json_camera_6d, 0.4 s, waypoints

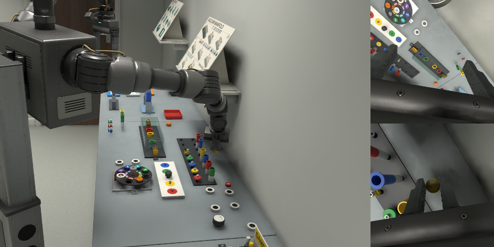R 141 112 1665, 1 66 75, 98 13 -12, 24. L -310 -286 1409, -7 92 39, -71 -32 63, 110. Base. Camera 808, 7 -92 -39
{"right": {"position": [0.141, 0.112, 1.665], "rotation": [0.174, -0.740, 0.649, 0.985, 0.125, -0.122], "gripper": 0.024}, "left": {"position": [-0.310, -0.286, 1.409], "rotation": [-0.705, 0.227, -0.672, -0.706, -0.320, 0.632], "gripper": 0.110}, "base": [0.000, 0.000, 0.000]}

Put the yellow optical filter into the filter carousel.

{"right": {"position": [0.086, 0.086, 1.605], "rotation": [0.065, -0.753, 0.655, 0.997, 0.076, -0.011], "gripper": 0.021}, "left": {"position": [-0.310, -0.286, 1.409], "rotation": [-0.705, 0.228, -0.672, -0.706, -0.320, 0.632], "gripper": 0.110}, "base": [0.000, 0.000, 0.000]}
